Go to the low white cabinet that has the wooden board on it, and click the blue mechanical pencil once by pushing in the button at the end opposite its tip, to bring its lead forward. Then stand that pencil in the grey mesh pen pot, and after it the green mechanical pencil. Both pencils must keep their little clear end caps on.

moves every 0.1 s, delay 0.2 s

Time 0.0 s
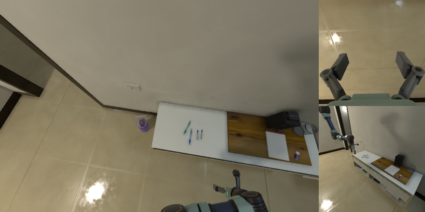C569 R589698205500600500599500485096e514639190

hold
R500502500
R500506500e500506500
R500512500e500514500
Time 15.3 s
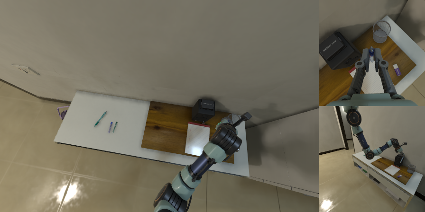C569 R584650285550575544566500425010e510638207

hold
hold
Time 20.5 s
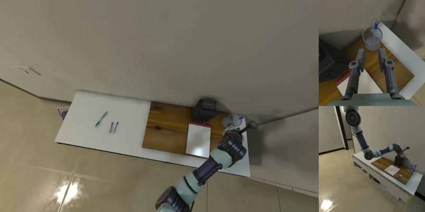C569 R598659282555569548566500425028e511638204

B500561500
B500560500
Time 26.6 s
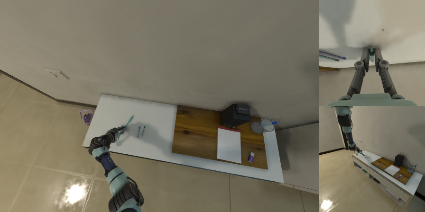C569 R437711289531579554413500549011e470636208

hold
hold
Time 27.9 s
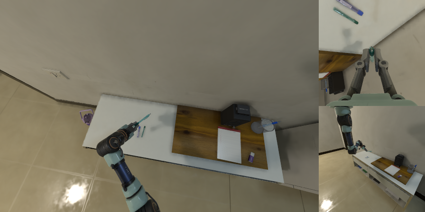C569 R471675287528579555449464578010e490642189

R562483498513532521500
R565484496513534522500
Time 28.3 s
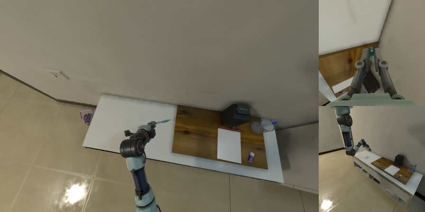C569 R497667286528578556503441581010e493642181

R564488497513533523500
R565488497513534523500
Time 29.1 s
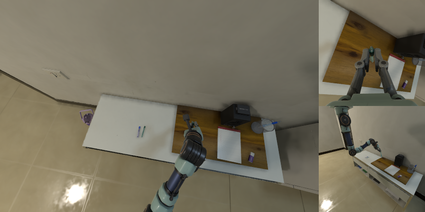C569 R551657284527576559592461508010e496642191

R564489496510526519500
R557490497508522516500
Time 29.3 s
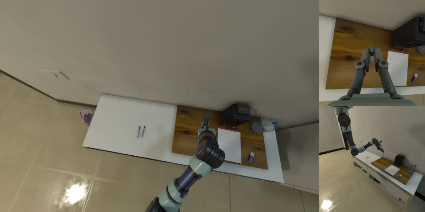C569 R566655283527576559596476486010e502641197

R550491497507518513500
R535493498504511508500
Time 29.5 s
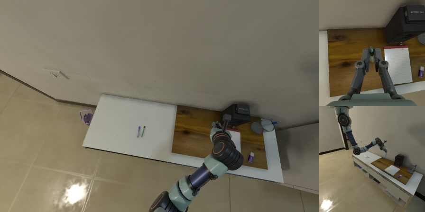C569 R578653282527576559595490469010e510639201

R520496498502506505500
R509498499501504502500
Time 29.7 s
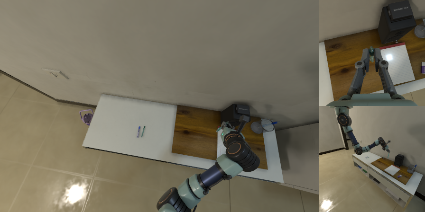C569 R586651282527576560592498460010e515637204

hold
hold
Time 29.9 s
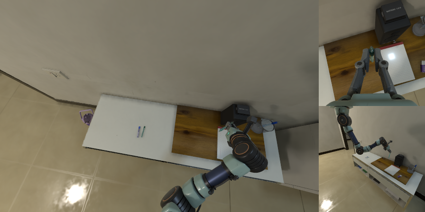C569 R589650282528576559591500458010e517636204

hold
B500499500
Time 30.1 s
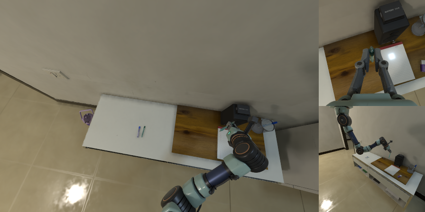C569 R589650282528575559590500457010e517637204

B500492500
B500480500
B500466500
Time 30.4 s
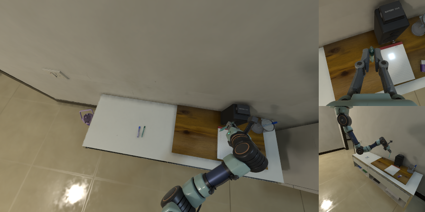C569 R589650282528575559590500457010e518637204

B500453500
B499445500
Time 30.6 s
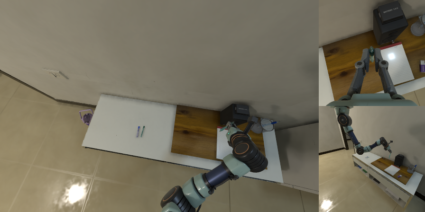C569 R589651282528575559590500457010e519637204

B499439500
B499438500
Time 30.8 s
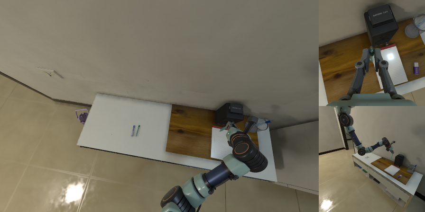C569 R589650282528575559590500457010e520637204

B500443499
B500449499
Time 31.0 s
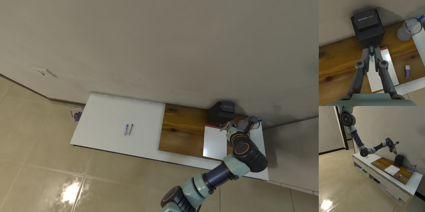C569 R589650282528575559590500457010e520637204

B500459500
B500470500
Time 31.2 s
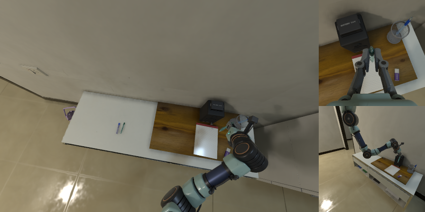C569 R589650282528576559590500457010e519637204

B500485500
hold
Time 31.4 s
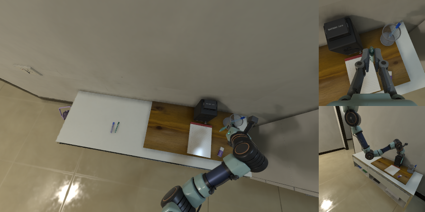C569 R589650282528575559590500457010e518637204

hold
hold
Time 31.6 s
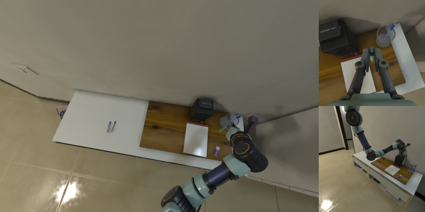C569 R589650282528575559590500457010e516637204

hold
hold
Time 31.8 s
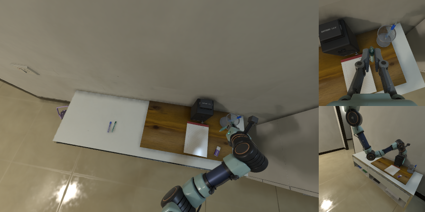C569 R589651282528576559590500457010e517637204

hold
R501500501
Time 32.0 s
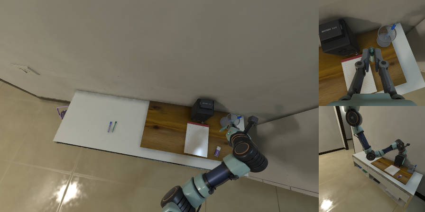C569 R589650282528575559590500457010e517637204

R509499508501500499500
R520498517502500497500
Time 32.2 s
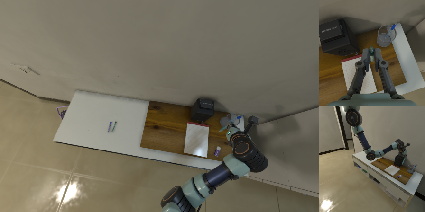C569 R589650282528576559590500457010e517636205

R532496527504500494500
R540498534506499492500
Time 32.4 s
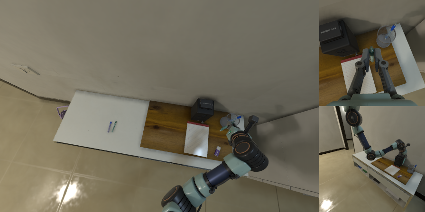C569 R591650284529575560590500457010e520635207

R540508534506499492500
R535520530506500493500
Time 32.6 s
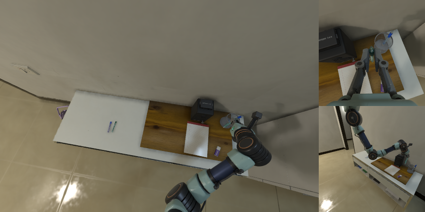C569 R599650291532571562591497458010e525632211

R520534517
R506544505501501498500
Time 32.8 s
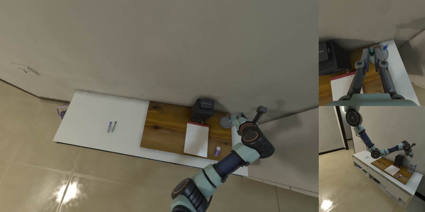C569 R608653298535567566591494458010e529629214

R500545499
R499540499
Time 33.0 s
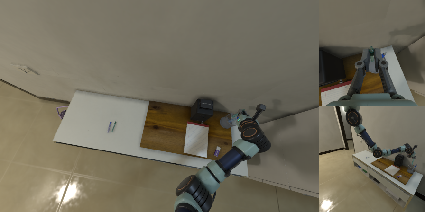C569 R611661301536565567590493458010e530628215

R500531499
R500523499
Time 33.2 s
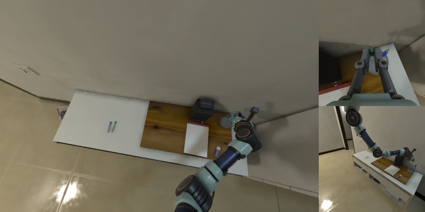C569 R611670301537565567590492458010e530628215

R499516499
R500510500
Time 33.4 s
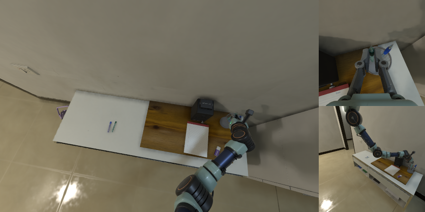C569 R611676301537564567590492457010e530628215

hold
R500501500
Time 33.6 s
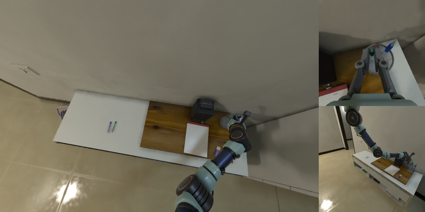C569 R611679301537565567590492457010e530628216

hold
hold
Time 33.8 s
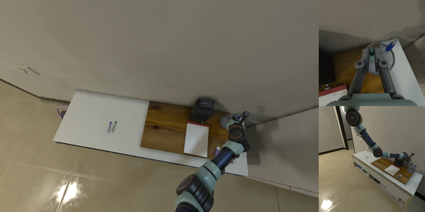C569 R611680301537565567590492457010e531628216

hold
R500500500500500500518
hold
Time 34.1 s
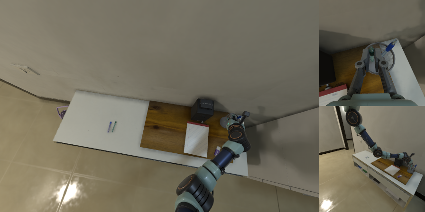C569 R611680301537565567590492457010e530628216

hold
hold
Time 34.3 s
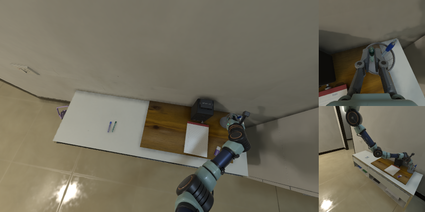C569 R611680301537565567590492457014e530628216

R500499499
R499496497
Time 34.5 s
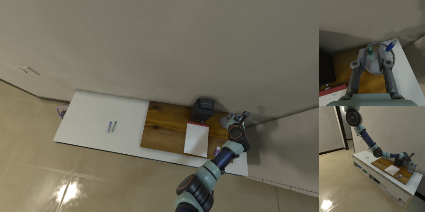C569 R611680301537565567590492457028e530628216

R496492493
R492484486
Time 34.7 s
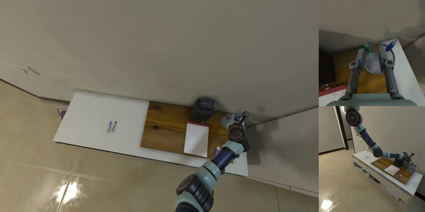C569 R611679301537565567590492457028e530628215

R488476478501500500525
R485473470501500502500
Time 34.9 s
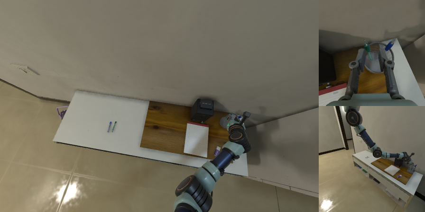C569 R610677299537565567590492457028e527630212

R484473465502500504500
R485476467502499504500
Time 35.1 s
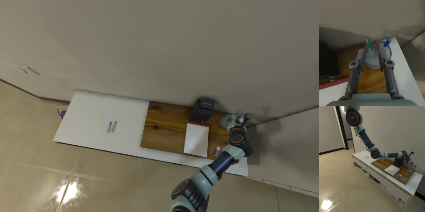C569 R607671293537564567590493457030e523634207

R487479470502499504500
R491485479
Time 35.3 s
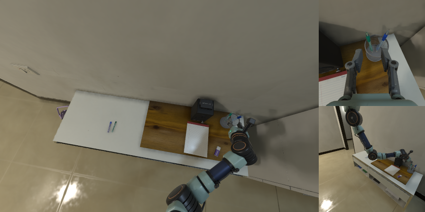C569 R603666285535565568590496457052e519636203

R495492488501500502500
R497496495
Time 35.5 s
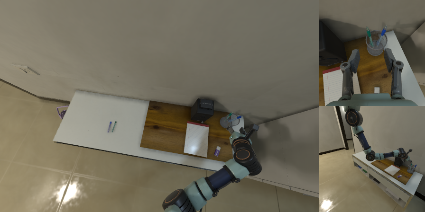C569 R601661279533565569591499458053e517637200

R499499498
hold
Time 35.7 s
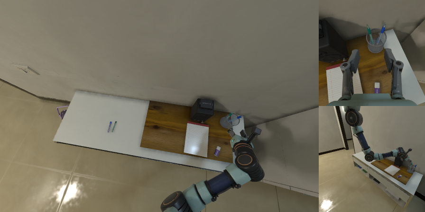C569 R600660277533565569590500457053e516638199

hold
hold
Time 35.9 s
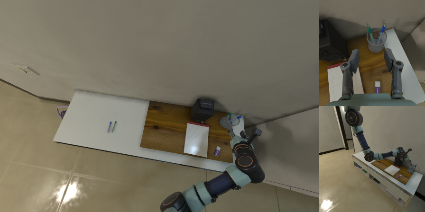C569 R600660277532565569591500457053e516638199

hold
hold
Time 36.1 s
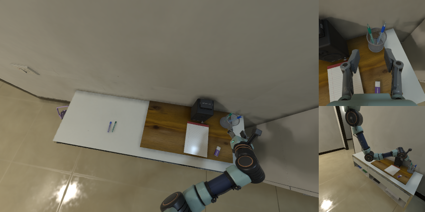C569 R600660277532565569591500458053e516638199

hold
hold
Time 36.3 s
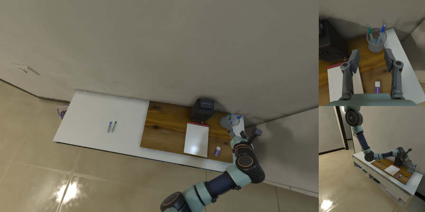C569 R600660277532565569591500458053e516638199

hold
hold
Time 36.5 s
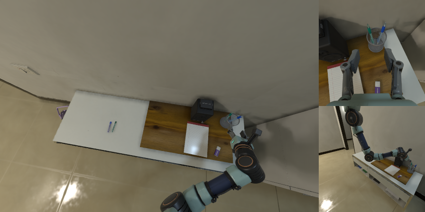C569 R600660277532565569591500458053e516638199

hold
hold
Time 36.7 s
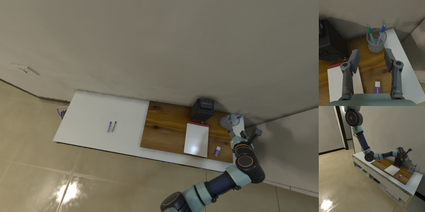C569 R600660277532565569591500458053e516638199

done
